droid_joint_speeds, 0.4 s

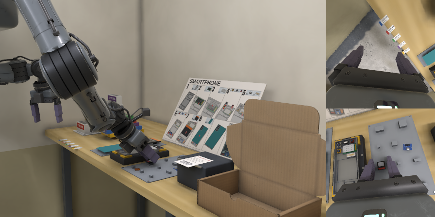R joints 7 43 -61 101 22 -48 -126, 452 -223 852, 69 -2 -73, -4 -100 0, 36. L joints -32 1 1 131 -12 -92 -131, 273 244 928, 12 3 -99, 59 -81 5, 94. Torso joints 571. Base. Camera -178 -1126 1180, 60 79 -15, 80 -60 0

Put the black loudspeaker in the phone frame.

[0.00, 0.00, 0.00, -0.01, 0.00, 0.00, 0.00, 0.77, 0.00, 0.00, 0.00, 0.00, 0.00, 0.00, 0.00, 0.00, 0.000, 0.000, 0.000, 0.000]
